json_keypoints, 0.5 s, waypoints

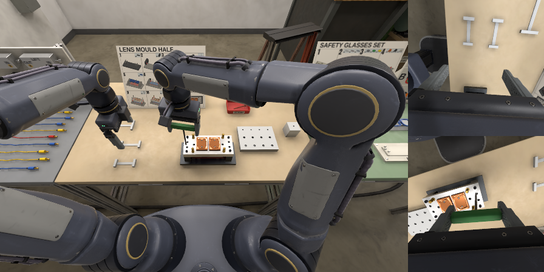R 378 70 212, 0 0 -100, 18 98 0, 83. L 387 279 188, 0 0 -100, 100 0 0, 106. Base. Head 0 55. Camera 44 1 656, 57 0 -82, 0 -100 0
{"right": {"points": [378.4, 70.0, 331.8, 369.0, 19.1, 211.9, 387.7, 120.5, 211.7]}, "left": {"points": [387.7, 278.9, 307.8, 450.2, 278.8, 187.6, 324.3, 278.6, 188.1]}, "base": [0.0, 0.0, 0.000], "head": [0.000, 0.961]}

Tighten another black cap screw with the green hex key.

{"right": {"points": [395.0, 70.4, 332.8, 432.7, 46.1, 212.8, 356.9, 93.9, 212.8]}, "left": {"points": [387.4, 278.7, 307.8, 449.9, 278.9, 187.5, 324.0, 278.6, 188.0]}}
